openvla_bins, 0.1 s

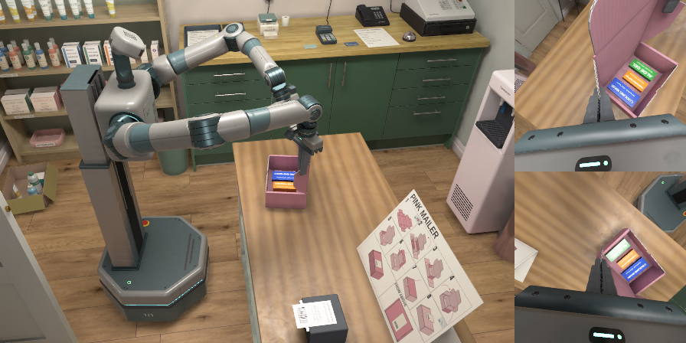R 162 -2 1564, -2 77 64, -55 -54 64, 2. L 169 -143 1794, 38 90 22, -71 44 -55, 2. Base. Camera 1192, -1 -77 -63

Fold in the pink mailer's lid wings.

127 127 129 128 139 137 0 126 130 126 128 117 119 1 128 128 128
